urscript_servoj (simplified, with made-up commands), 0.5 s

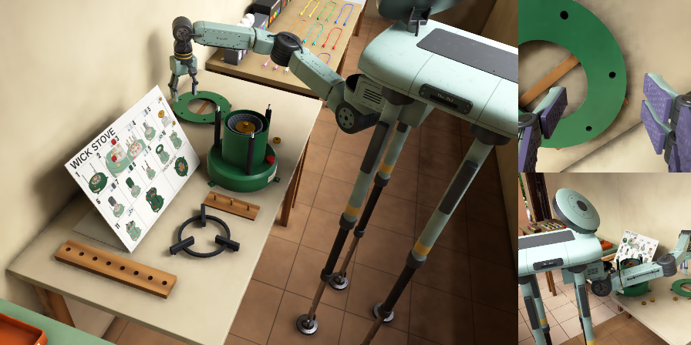R joints 18 100 -87 65 -82 98 -112, 837 164 109, -1 0 -100, 34 94 0, 68. Torso joints 619. Base. Camera -123 1125 959, 39 -63 -67, -80 -60 10
servoj([0.3156, 1.7514, -1.5135, 1.1347, -1.4237, 1.7027, -1.9560])
rq_move(110)
set_torso([0.619])
set_base([0.000, 0.000, 0.0000])

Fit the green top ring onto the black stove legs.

servoj([0.2973, 1.7354, -1.5280, 1.0799, -1.4465, 1.6789, -2.0045])
